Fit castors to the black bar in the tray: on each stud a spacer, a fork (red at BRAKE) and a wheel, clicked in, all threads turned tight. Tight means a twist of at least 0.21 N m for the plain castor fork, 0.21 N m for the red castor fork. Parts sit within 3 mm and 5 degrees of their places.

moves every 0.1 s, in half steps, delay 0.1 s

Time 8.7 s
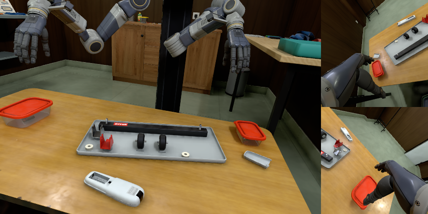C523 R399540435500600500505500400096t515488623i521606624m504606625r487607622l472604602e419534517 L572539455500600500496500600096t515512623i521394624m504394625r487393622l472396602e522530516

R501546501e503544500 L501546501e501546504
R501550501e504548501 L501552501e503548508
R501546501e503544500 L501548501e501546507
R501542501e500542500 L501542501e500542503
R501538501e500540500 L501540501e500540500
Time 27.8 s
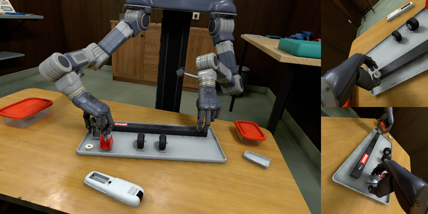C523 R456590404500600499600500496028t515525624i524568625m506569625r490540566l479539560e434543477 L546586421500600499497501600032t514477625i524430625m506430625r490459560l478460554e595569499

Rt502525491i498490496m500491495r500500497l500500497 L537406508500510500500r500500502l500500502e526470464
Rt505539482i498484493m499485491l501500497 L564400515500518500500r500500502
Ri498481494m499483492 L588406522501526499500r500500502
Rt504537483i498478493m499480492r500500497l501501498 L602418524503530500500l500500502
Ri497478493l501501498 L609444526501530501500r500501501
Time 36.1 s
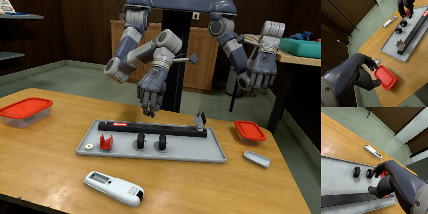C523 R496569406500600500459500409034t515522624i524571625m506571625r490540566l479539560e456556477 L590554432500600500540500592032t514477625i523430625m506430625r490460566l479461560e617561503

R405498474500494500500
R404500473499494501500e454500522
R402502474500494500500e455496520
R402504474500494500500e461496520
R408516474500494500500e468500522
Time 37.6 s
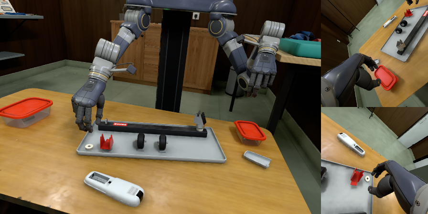C523 R456581394500600500468500405034t515522624i524571625m506571625r490540566l479539560e441559489 L590554432500600500540500592032t514477625i523430625m506430625r490460566l479461560e617561503

R499558501
R500550503
R500534503
R500516503
R503504506
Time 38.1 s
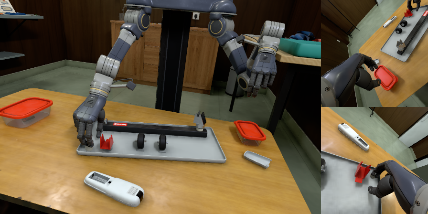C523 R455592394500600499468500405034t515522624i524571625m506571625r490540566l479539560e443563492 L590554432500600500540500592032t514477625i523430625m506430625r490460566l479461560e617561503

R506502514
R507502521
R506498517
R501494504
R491492477
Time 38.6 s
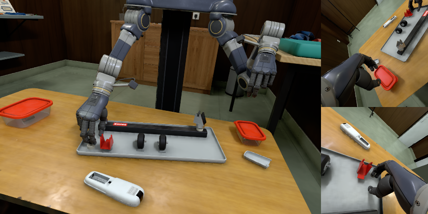C523 R456592397500600500468500405034t515522624i524571625m506571625r490540566l479539560e443564494 L590554432500600500540500592032t514477625i523430625m506430625r490460566l479461560e617561503

R485492458e488472463
R488494469
R496496490
hold
hold
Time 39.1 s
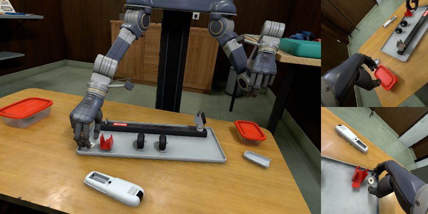C523 R454591391500600500468500405034t515522624i524571625m506571625r490540566l479539560e442560489 L590554432500600500540500592032t514477625i523430625m506430625r490460566l479461560e617561503

R500512500
R500522500
R500518500
R500508500
hold
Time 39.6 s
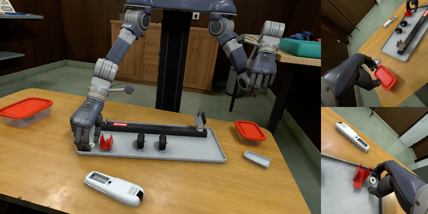C523 R454594391500600500468500405035t514522624i524571625m506571625r490540566l479539560e442561490 L590554432500600500540500592032t514477625i523430625m506430625r490460566l479461560e617561503

hold
Rt501505500i500497500m500496500
Rt501513500i500489500m500488500
Ri500489500m500488500
Rt500513500i500488500m500489500
Rt500505499i500499500m500499499
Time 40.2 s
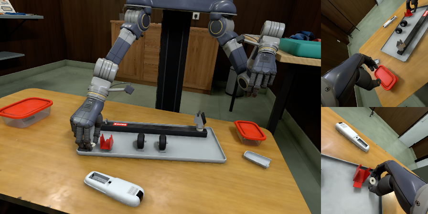C523 R454594391500600500468500405018t515529625i524562626m506562626r490540566l479539560e442561490 L590554432500600500540500592032t514477625i523430625m506430625r490460566l479461560e617561503

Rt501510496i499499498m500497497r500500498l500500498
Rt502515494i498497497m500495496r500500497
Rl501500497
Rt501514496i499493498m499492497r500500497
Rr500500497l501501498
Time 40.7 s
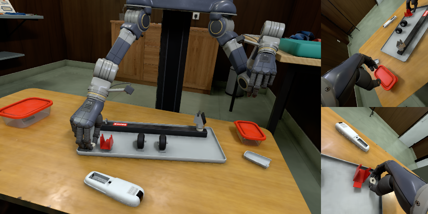C523 R454594391500600500468500405016t516531624i523563625m507562625r490540563l479539557e443561490 L590554432500600500540500592032t514477625i523430625m506430625r490460566l479461560e617561503

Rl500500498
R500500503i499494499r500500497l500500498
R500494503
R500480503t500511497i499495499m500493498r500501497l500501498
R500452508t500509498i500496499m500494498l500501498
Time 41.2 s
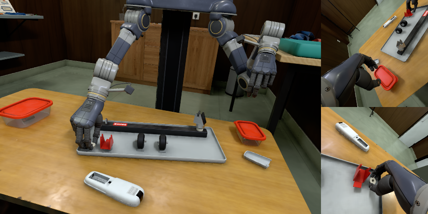C523 R455593391500600500468500405016t515531624i523562625m506562625r491540559l479540554e442561489 L590554432500600500540500592032t514477625i523430625m506430625r490460566l479461560e617561503

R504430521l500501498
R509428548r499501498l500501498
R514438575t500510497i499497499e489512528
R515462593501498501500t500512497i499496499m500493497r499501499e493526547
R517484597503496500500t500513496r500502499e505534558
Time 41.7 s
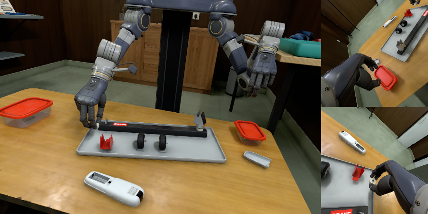C523 R457577403500600499468499405016t515531624i524561625m506562625r490542556l478541551e440563495 L590554432500600500540500592032t514477625i523430625m506430625r490460566l479461560e617561503

R514496583t500514496i499495498m500492497e512532554
R511502561e513524541
R507510535t500513496e510516527
R503514514t500511497i499496499m500493497
Rt499509498i500498500m500494498
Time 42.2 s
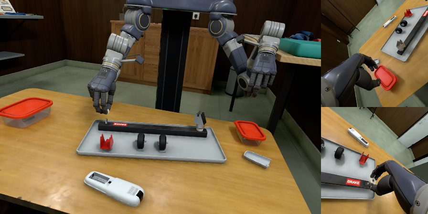C523 R459577420500600500469500405015t515531624i524561625m506562625r490543556l478542551e443569506 L590554432500600500540500592032t514477625i523430625m506430625r490460566l479461560e617561503

hold
R500500500
Ri499497499m500493497
hold
hold
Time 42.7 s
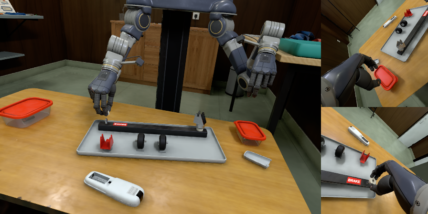C523 R459578420500600500469500405016t514531624i524561625m506563626r490543556l478542551e443569506 L590554432500600500540500592032t514477625i523430625m506430625r490460566l479461560e617561503

R501514501499498501500
R501528501
R501524501
R500514500
R499514501
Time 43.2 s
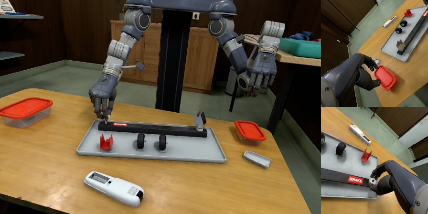C523 R460583420500600500470500405016t514531625i523561625m506562625r490543556l478542551e445571509 L590554432500600500540500592032t514477625i523430625m506430625r490460566l479461560e617561503

R500518503
R500520503
R499520501
R500512500
hold
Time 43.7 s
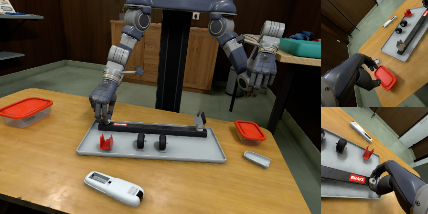C523 R460588420500600500470500405016t514531625i523561625m506562625r490543556l478542551e447573511 L590554432500600500540500592032t514477625i523430625m506430625r490460566l479461560e617561503

Rt501511497
hold
Rt501508498i500498499m500495498 L499500501
Rt500503500i500499500m500498500 L492500500500502500500
Rt500499500i500501500m500501500 L479498499501508499500
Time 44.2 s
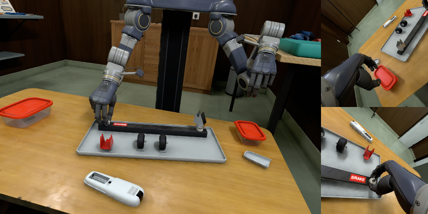C523 R460588420499600500470500405016t515530625i524561625m506562625r490543556l478542551e447573511 L589554432500600500541500591032t514477625i523430625m506430625r490460566l479461560e617561502

Rt499498500i500502500m500502500 L450498493503518500500
Rt500497500i500504500m500504500 L424498490504528499500
Rt500496500i500505500m500504500 L405500488503534497500
Ri500503500m500504500r500499502l500499501 L397498488503538497500
R499490501t500490499i500510500m500513500r500496504l501497503 L394498488503540497500
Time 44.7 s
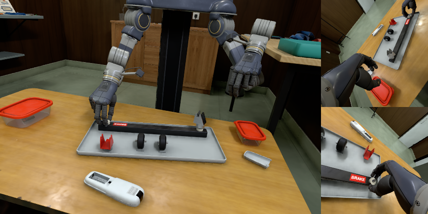C523 R460588420499600500470500405025t514526625i524566625m506566625r490543556l478541551e447573511 L569554429503600503563496577032t514477625i523430625m506430625r490460566l479461560e612556492

R500478500500498500500i500510501m500515500r500499505l500498505 L392500487503540497500e471468444
R501460496499490501500m500510500r500499503l500499503 L392502487503538497500
R504448490500480503500i500504500m500502500r500500506l500500502 L395504487503538497500
R505460480501462504500t501499500m500498500l500501503 L395522487503540497500
R510482470501446507500r500499505e462472471 L392544487500540497500
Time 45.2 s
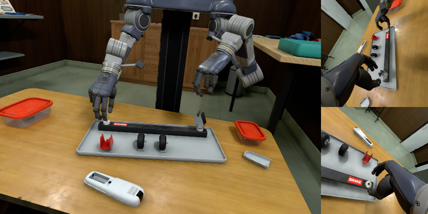C523 R460579417497600500487500401045t514517624i524576625m506578625r490540564l478539556e442569505 L539557425508600505587490548032t514477625i523430625m506430625r490460566l479461560e601548477

R510494465500438508500r500500502e462472476 L394568488500538497500
R510496465499436510500l501500501e467470476 L397582488501538496500
R511498466497436509500l501499502 L402582488500536497500
R511500466496434507500l501499501 L415574490499532499500
R510498467496434507500 L443550495499522499500
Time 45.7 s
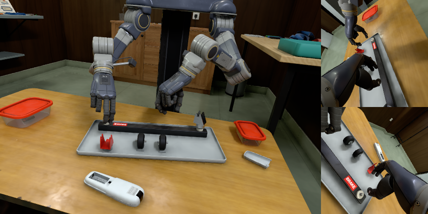C523 R463578407490599495546500411045t515517624i524576625m506577625r490540566l479539559e433560498 L512577421513599503598486515032t514477625i523430625m506430625r490460566l479461560e584546471

R510498467493434507500 L472526497499510499500
R512498467492434506500 L492510500499504501500
R511498466492434506500
R510498467492434506500 L503500500
R510498467490436504500
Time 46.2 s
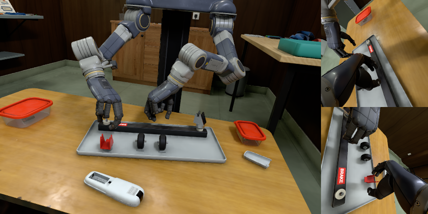C523 R465578397491598483589500455045t515517624i524576625m506577625r490540566l479539559e431550486 L508580420514599502599486509032t514477625i523430625m506430625r490460566l479461560e580545470

R508498469492440503500
R507498473492446503500
R505498483493462501500
R503498491497480500500
R500498497499492501500
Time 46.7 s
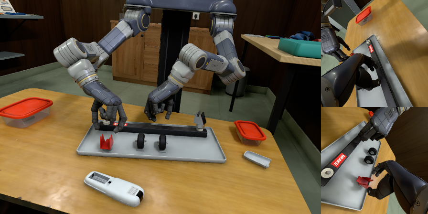C523 R467578390499597475600500494045t515517624i524576625m506577625r490540566l479539559e435541475 L508580420514599502599486510032t514477625i523430625m506430625r490460566l479461560e580545470

hold
hold
hold
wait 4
R503512503
R503530503 L501498501
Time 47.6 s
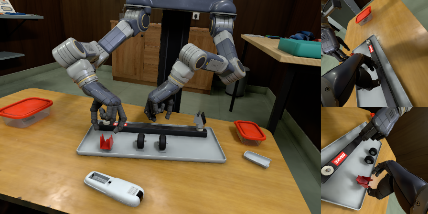C523 R467579390498597474600500495045t515517624i524576625m506577625r490540566l479539559e435541475 L508580420514599502599486510032t514477625i523430625m506430625r490460566l479461560e580545470

R503550503e506512506
R501558501
R499538501
R500514503
hold
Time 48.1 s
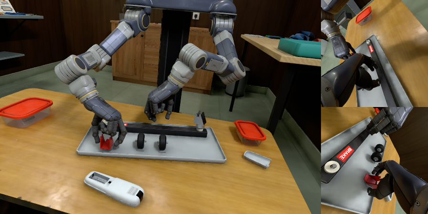C523 R467590390499597474600500495045t515517624i524576625m506577625r490540566l479539559e437544476 L508580420514599502599486510032t514477625i523430625m506430625r490460566l479461560e580545470

R501496501t500504500i500496500m500496500
R501496501t500512500i500488500m500488500
hold
Rt500510500i500490500m500489500
Rt500499500i500499500m500499500
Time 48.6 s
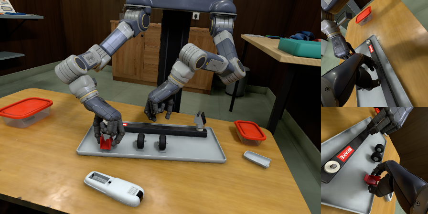C523 R467590390499597474600500495028t515524625i524567626m506567626r490540566l479539559e436544477 L508580420514599502599486510032t514477625i523430625m506430625r490460566l479461560e580545470

Rt501515496i499493498m500494497r500500499l500500499
Rt503531489i498486495m499487494r500500497l500500497
Rt505541482i497480493m499482491
Rr500500497
Rt505540482i497478492m499480491r500500497l501501498
Rl501501498
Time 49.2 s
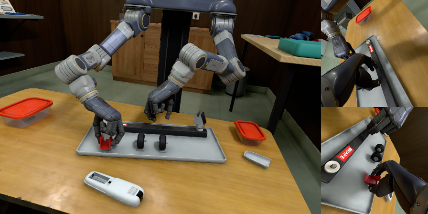C523 R467590390498597474600500495025t515527624i524566625m506567625r490540562l479539556e436544477 L508580420514599502599486510032t514477625i523430625m506430625r490460566l479461560e580545470

Rr500500497l501501498
Rr500500497l500500498
R501496501
R501490501r499501497l500500498
R501478501
